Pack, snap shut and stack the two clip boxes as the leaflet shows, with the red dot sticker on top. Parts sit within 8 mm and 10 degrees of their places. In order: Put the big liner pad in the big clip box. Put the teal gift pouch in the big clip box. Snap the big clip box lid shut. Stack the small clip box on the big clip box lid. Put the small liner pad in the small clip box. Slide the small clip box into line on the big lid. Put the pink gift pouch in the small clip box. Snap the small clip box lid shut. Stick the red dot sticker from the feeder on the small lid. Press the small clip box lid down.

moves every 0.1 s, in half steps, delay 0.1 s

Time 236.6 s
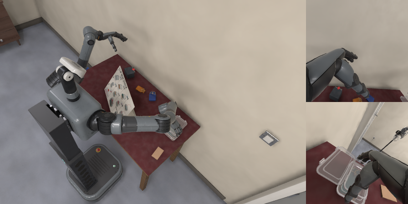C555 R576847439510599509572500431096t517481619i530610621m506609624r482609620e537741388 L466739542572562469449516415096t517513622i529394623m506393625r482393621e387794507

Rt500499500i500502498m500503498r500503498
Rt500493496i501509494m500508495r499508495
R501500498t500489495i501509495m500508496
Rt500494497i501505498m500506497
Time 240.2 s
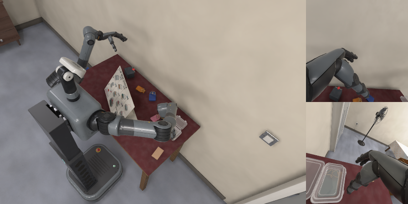C555 R561833418509599511529508405078t517501625i528594626m506596625r487540566e536732369 L466738542572562469449516415096t517513622i529394623m506393625r482393621e387794507

R452536420499566512500t500497498i500499499m500496500r500500501
R453540426496566509500t500501499i500499499e495510476
R454542431494566508500t500505501i500496500m500496500e498512486
R458544439494564508500t500515501i499492501m500492500r500500497
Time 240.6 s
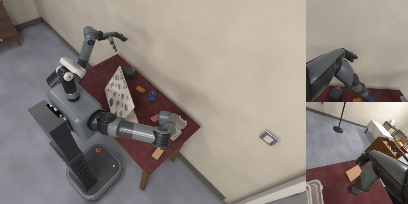C555 R551841402507600505479506402074t517501624i528591624m506592625r487540567e534734363 L467739542572562469449516415096t517513622i529394623m506393625r482393621e387794507

R462546450494562508500t500501500i500501500m500501500r500499500
R470544463492552507500i500503500m500503500r500500501
R479532477494538505500
R488520489498524503500m500501500
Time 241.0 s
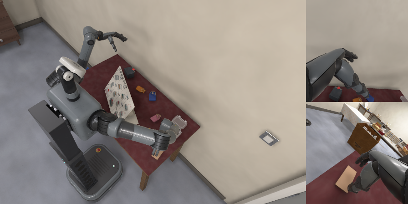C555 R544850393503600498443500418072t517503624i528592625m506592625r487540567e534740362 L467739542572562469449516415096t517513622i529394623m506393625r482393621e387794506

R495508496499510502500
hold
hold
hold
R508522503
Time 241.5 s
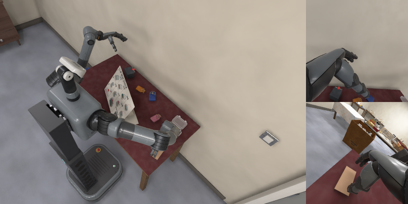C555 R543851392502600497439499420073t517502624i528592625m506592625r487540567e535740362 L466739542572562469449516415096t517513622i529394623m506393625r482393621e387794506

R512544507
R509548504
R504540501
R500522500
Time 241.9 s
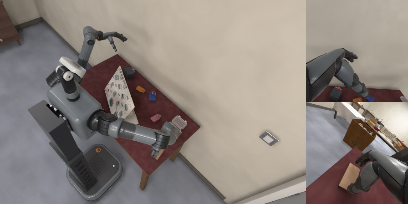C555 R545860393502600497440499420073t517502624i528592625m506592625r487540567e535747367 L467739542572562469449516415096t517513622i529394623m506393625r482393621e387794506

hold
hold
hold
hold
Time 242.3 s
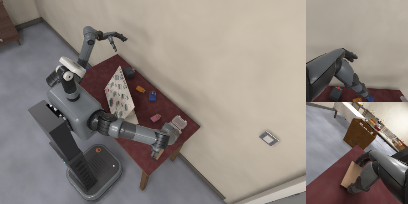C555 R545861393502600497440499420073t517502624i528592625m506592625r487540567e535747367 L466738542572562469449516415096t517513622i529394623m506393625r482393621e387794506

hold
R500502500
R500504500
R500506500
